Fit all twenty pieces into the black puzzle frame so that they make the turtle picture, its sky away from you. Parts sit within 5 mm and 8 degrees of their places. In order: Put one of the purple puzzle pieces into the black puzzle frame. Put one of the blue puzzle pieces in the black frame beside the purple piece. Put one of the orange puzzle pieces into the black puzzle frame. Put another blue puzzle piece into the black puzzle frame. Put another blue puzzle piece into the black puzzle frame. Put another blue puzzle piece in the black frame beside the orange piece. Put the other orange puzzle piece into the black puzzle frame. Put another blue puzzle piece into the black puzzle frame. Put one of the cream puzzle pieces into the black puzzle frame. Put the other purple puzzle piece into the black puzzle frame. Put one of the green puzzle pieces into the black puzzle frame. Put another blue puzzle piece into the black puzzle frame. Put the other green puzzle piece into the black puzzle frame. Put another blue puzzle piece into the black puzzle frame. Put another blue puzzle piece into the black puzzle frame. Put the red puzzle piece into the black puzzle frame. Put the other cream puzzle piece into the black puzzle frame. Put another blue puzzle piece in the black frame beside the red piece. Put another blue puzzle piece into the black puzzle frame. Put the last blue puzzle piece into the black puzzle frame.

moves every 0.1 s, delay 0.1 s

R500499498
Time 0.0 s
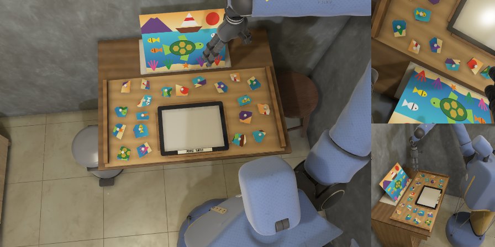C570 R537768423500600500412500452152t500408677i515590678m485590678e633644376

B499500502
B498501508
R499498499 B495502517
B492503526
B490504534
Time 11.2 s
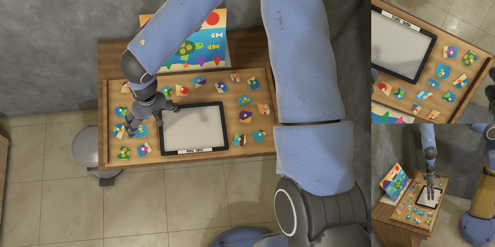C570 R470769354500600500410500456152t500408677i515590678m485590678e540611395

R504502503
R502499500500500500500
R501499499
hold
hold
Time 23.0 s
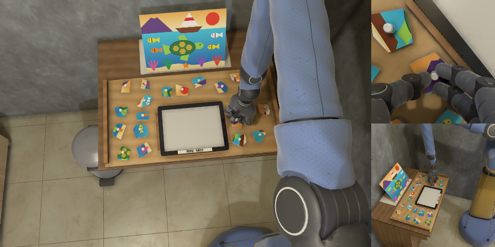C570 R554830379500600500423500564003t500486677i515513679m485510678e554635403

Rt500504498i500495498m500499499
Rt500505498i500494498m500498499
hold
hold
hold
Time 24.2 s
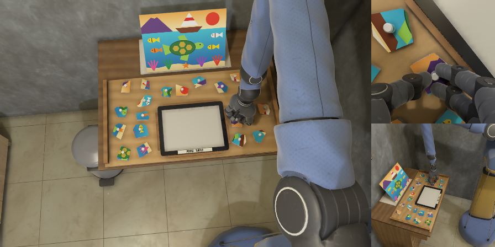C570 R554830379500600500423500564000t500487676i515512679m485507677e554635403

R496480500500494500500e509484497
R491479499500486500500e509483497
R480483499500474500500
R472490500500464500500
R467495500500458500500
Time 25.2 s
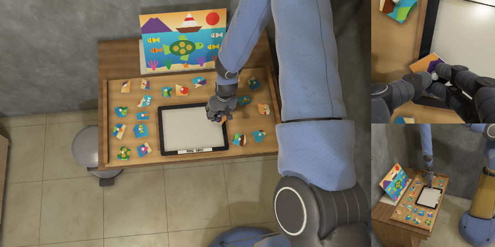C570 R529821380500600500408500461000t500487676i515512679m485507677e552629402

R465498500500454500500
R465499500501454501500
R466499501501455500500
R465499500501454500500
R465498500501454500500
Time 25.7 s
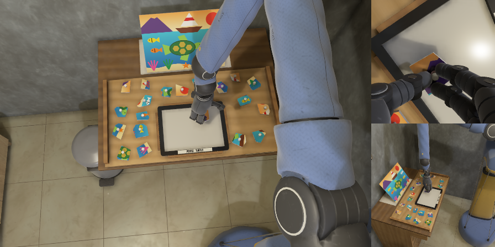C570 R511821380500600500466500406000t500487676i515512679m485507677e548634402

R466498500500454500500
R466499499500454500500
R465499500501454501500
R466498500501454501500
R467498500501455500500
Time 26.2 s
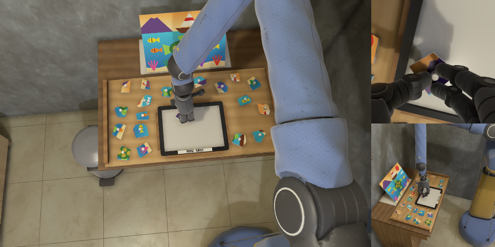C570 R492821381500600500546500411000t500487676i515512679m485507677e544641403

R470498500500460500500
R475499500500467500500
R483502500501477501500
R490505500501485501500
R496509499
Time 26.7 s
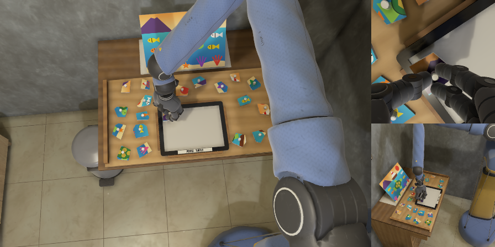C570 R479822381500600500588500453000t500487676i515512679m485507677e540647403

R499511499500498500500
R501508499
hold
hold
hold
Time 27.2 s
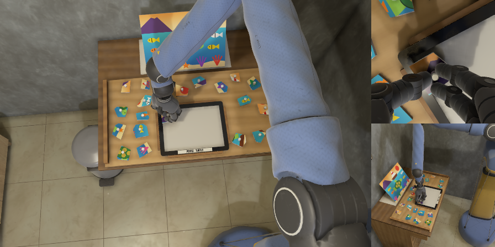C570 R478826381500600500590500456000t500487676i515512679m485507677e539651403

hold
hold
hold
R502498499
hold
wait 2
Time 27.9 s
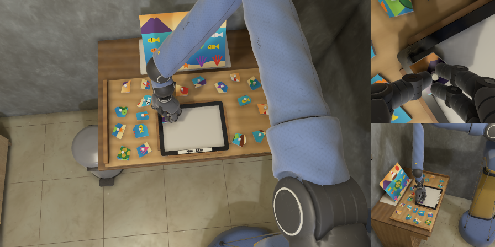C570 R479826381500600500590500456000t500487676i515512679m485507677e539650403

R502500502500502500500
R504501505500504500500
R504503504500504500500
R502503500
R501503499
R500502500
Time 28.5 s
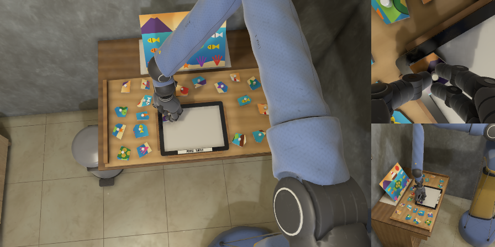C570 R479828383500600500588500452000t500487676i515512679m485507677e539651404

R499501501
R499500501
R500500501
R500500500
hold
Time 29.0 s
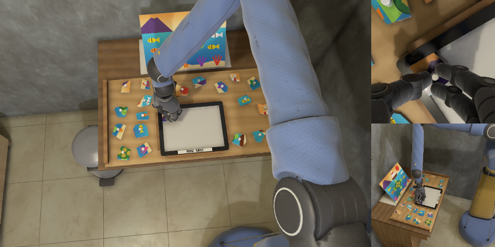C570 R479829383500600500588500452000t500487676i515512679m485507677e539653404

R501499499t500502500
hold
hold
R501499499500499500500t500502499i500496498
R501499499500498500500t500501500i500499500
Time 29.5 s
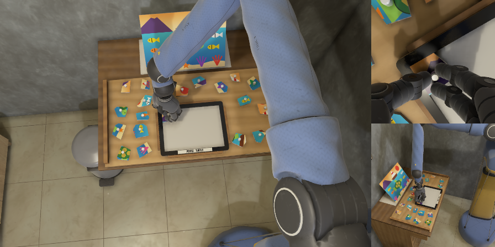C570 R479829383500600500588500452000t500487677i515512679m485507677e539653404

R501499499500498500500t500499500i500501500m500501500
Rt500498500i500502500m500503500
R501498499t500496500i500504500m500504500
R501495499t500495500i500505500m500505500
R501490499t500490500i500509500m500511501
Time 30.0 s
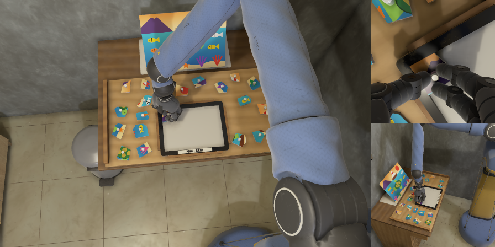C570 R479829383500600500589500454006t500484677i515515679m485510677e539652404

R503485500t500493500m500510501
R510482501t500496500i500504500m500508501
R520483503500501500500e511481500
R537487506500503500500i500500499
R552492509500504501500
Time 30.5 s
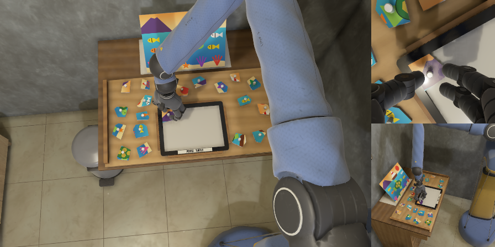C570 R484822384500600500588500453023t500476677i515522679m485521678e543643403

R562495512500505500500
R564497512499505500500
R566498513499505500500
R565499512500505500500
R566499513500505500500
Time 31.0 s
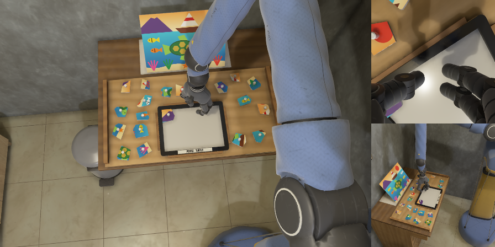C570 R516821391500600500584500446023t500476677i515522678m485521678e547628401

R565499513500505500500e505491498
R565499512499505501500e506495499
R564499511500505501500e504499500
R557498511500504500500
R547500509500503500500
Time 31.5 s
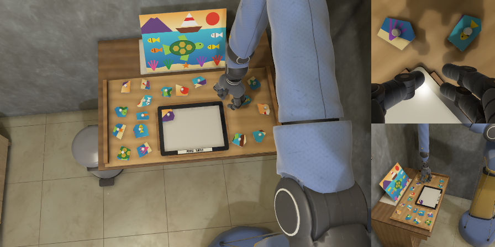C570 R549821397500600500579500439023t500476677i515522678m485521678e549623400

R532505506500502500500
R520510503
R509508501500501500500
R504502499
hold
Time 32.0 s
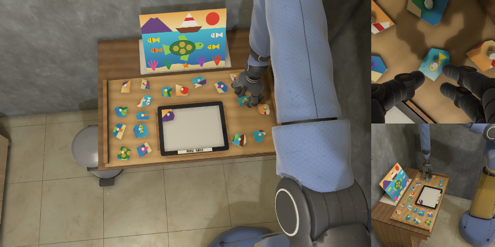C570 R561824400499600500577500436023t500476677i515522678m485521678e548627401

hold
hold
hold
R499500500
hold
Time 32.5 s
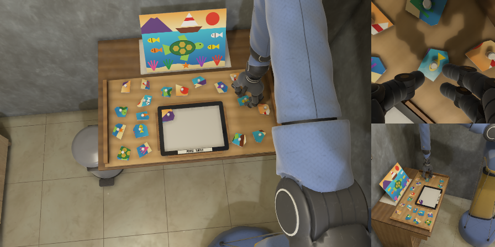C570 R561824400500600500577500436023t500476677i515522678m485521678e548627401

hold
hold
R503504501t500505500i500497501m500495500
R505510502t500506500i500496501
R504513502t500506500i500495500m500495500
R502511501t500506500i500494500m500494500
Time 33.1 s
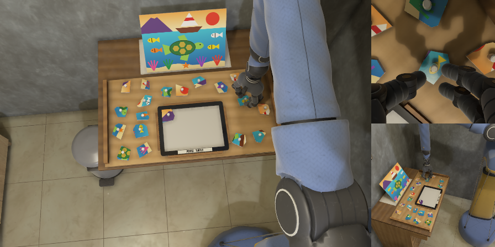C570 R562827401500600500577500436015t500481677i515519679m485517678e548631402

R501506499t500506500i500494500m500495500
R501501499t500506500i500494500m500494500
Rt500506500i500494500m500494500
Rt500501499i500499499m500494500
Rt500504498i500496498m500499499
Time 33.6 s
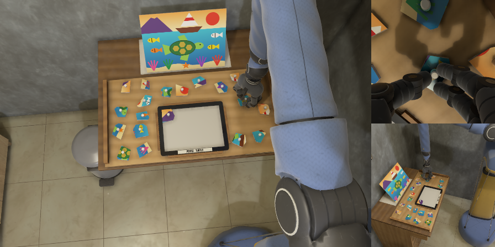C570 R562830401500600500577500436002t500487678i515514680m485510678e547633402

R500500500t500505497i500494497m500499498
hold
Rt500506498
R500497499
R500492499
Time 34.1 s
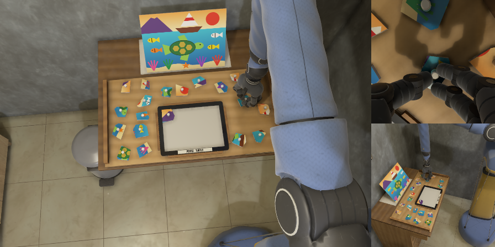C570 R562830401500600500577500436000t500488677i515514679m485508677e547633402

R499486499
R494481496
R485479492500502500500
R470484487500503499500
R456489484500504499500e506493499
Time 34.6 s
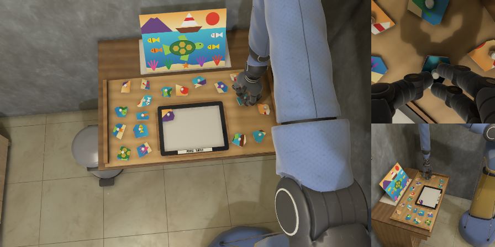C570 R558822400500600500576500435000t500489677i515514679m485508677e548625400

R448495481500505500500e505501501
R446497480500506500500
R445499478500506500500
R445499480500505500500
R445499479500505500500t500503499m500501501
